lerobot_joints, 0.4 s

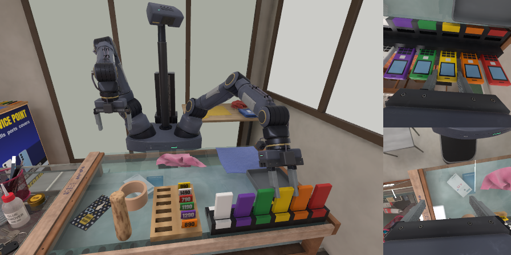R joints -51 10 -39 103 -14 74 17, 387 -182 1101, 0 0 -100, 0 100 0, 110. L joints 19 48 17 50 -32 47 -1, 735 385 1041, 57 3 -82, -6 100 0, 45. Torso joints 531. Base. Camera 1100 83 1405, -91 8 -40, 8 100 2
{"right_j1.pos": -51.2, "right_j2.pos": 10.3, "right_j3.pos": -38.6, "right_j4.pos": 102.8, "right_j5.pos": -13.7, "right_j6.pos": 74.2, "right_j7.pos": 17.1, "right_grip.pos": 100, "left_j1.pos": 19.0, "left_j2.pos": 47.7, "left_j3.pos": 16.6, "left_j4.pos": 49.8, "left_j5.pos": -32.1, "left_j6.pos": 46.9, "left_j7.pos": -0.6, "left_grip.pos": 41, "t1.pos": 530.7, "forward.pos": 0.0, "left.pos": 0.0, "turn_left.pos": 0.0}

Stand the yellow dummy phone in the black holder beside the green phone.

{"right_j1.pos": -51.3, "right_j2.pos": 10.3, "right_j3.pos": -38.6, "right_j4.pos": 102.8, "right_j5.pos": -13.7, "right_j6.pos": 74.2, "right_j7.pos": 17.2, "right_grip.pos": 100, "left_j1.pos": 19.1, "left_j2.pos": 47.8, "left_j3.pos": 16.7, "left_j4.pos": 49.6, "left_j5.pos": -32.0, "left_j6.pos": 47.1, "left_j7.pos": -0.8, "left_grip.pos": 55, "t1.pos": 530.7, "forward.pos": 0.0, "left.pos": 0.0, "turn_left.pos": 0.0}
